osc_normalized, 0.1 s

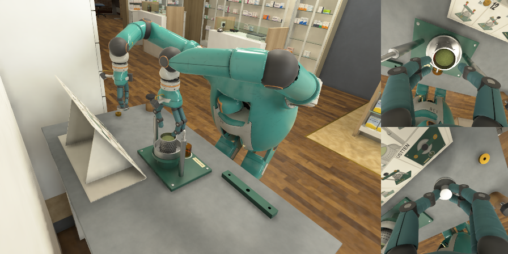R 437 -367 135, 1 1 -100, -69 -72 -1, 13, tips 0 -15 144, 12 16 146, -12 15 146. L 457 -53 167, 0 0 -100, 11 -99 0, 53, tips 0 35 146, 12 -34 147, -12 -35 147. Base. Camera 931 445 590, -65 -55 -52, -68 73 8

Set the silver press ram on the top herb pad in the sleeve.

[0.006, 0.132, 0.113, -0.001, -0.006, -0.014, 0.99, 0.000, 0.000, 0.000, 0.000, 0.000, 0.000, 0.000, 0.000, 0.000, -0.017, 0.052, 0.131, 0.000, -0.001, 0.093, 0.09, 0.000, 0.000, 0.000, 0.000, 0.000, 0.000, 0.000, 0.000, 0.000, 0.000, 0.000, 0.000]
